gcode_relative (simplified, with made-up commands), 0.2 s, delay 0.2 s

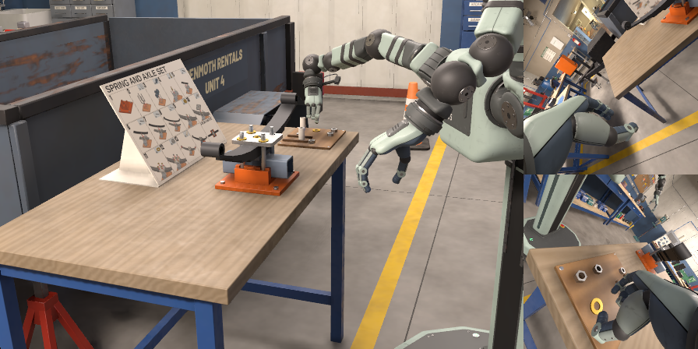R 317 -622 837, 0 2 -100, 24 97 2, 22, tips 13 15 90, 13 63 92, 5 36 62, -8 34 55. L 433 379 999, 0 0 -100, -97 25 0, 40, tips 37 -22 103, 17 -75 105, 6 -75 107, -11 -74 102. Base. Camera 791 1357 1388, -13 -93 -34, -99 15 -3

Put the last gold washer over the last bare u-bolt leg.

T1 G91 G1 X0.3 Y0.6 Z-0.3 A0.0 B0.0 C0.0 S22.5
T2 G91 G1 X0.0 Y0.0 Z0.0 A0.0 B0.0 C0.0 S39.9
